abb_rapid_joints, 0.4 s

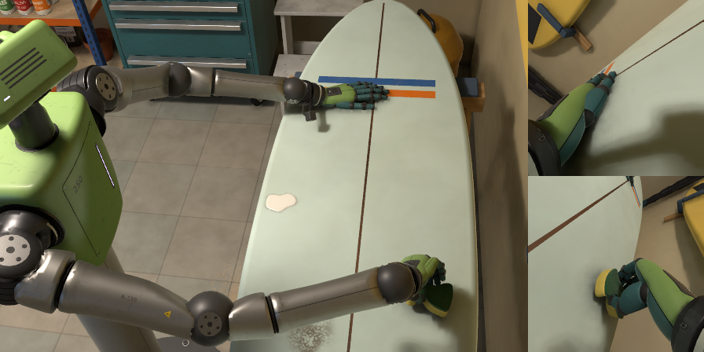R joints 69 6 -50 32 76 -57 -82, 772 -58 926, 40 -4 -92, 11 99 0, 18, tips 19 35 121, 20 67 124, 4 69 124, -13 71 122, -27 72 109. L joints 22 54 -27 63 33 -13 29, 636 592 831, 43 11 -89, -87 -22 -45, 30, tips 56 -104 74, 27 -144 95, 4 -154 100, -18 -146 97, -40 -122 85. Camera 625 -769 2075, -14 66 -73, 99 10 -10
T_ROB_R: MoveAbsJ [68.5,5.9,-49.7,32.4,76.4,-57.0,-81.6], vmax, fine, tool0;
T_ROB_R: g_MoveTo 17.9;
T_ROB_R: Set_thumb [18.6,34.9,121.1];
T_ROB_R: Set_index [20.0,67.1,124.2];
T_ROB_R: Set_middle [3.6,68.6,123.8];
T_ROB_R: Set_ring [-12.8,70.7,121.8];
T_ROB_R: Set_little [-27.5,71.5,109.2];
T_ROB_L: MoveAbsJ [22.3,54.3,-27.5,63.2,33.4,-13.4,29.4], vmax, fine, tool0;
T_ROB_L: g_MoveTo 30.2;
T_ROB_L: Set_thumb [55.5,-104.1,74.0];
T_ROB_L: Set_index [27.2,-144.3,95.3];
T_ROB_L: Set_middle [4.3,-154.2,100.5];
T_ROB_L: Set_ring [-17.7,-145.5,96.6];
T_ROB_L: Set_little [-39.6,-122.5,85.0];

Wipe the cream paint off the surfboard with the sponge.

T_ROB_R: MoveAbsJ [66.2,10.6,-54.9,53.1,73.3,-59.4,-66.5], vmax, fine, tool0;
T_ROB_R: g_MoveTo 3.3;
T_ROB_R: Set_thumb [16.6,38.3,121.3];
T_ROB_R: Set_index [20.5,56.3,123.2];
T_ROB_R: Set_middle [4.1,60.2,123.3];
T_ROB_R: Set_ring [-12.5,58.9,121.7];
T_ROB_R: Set_little [-27.5,60.4,109.3];
T_ROB_L: MoveAbsJ [23.5,54.2,-29.8,61.9,34.8,-14.0,28.8], vmax, fine, tool0;
T_ROB_L: g_MoveTo 28.4;
T_ROB_L: Set_thumb [56.4,-103.1,75.4];
T_ROB_L: Set_index [26.2,-142.5,98.2];
T_ROB_L: Set_middle [4.2,-150.7,105.0];
T_ROB_L: Set_ring [-17.7,-141.1,101.3];
T_ROB_L: Set_little [-39.7,-122.5,86.2];
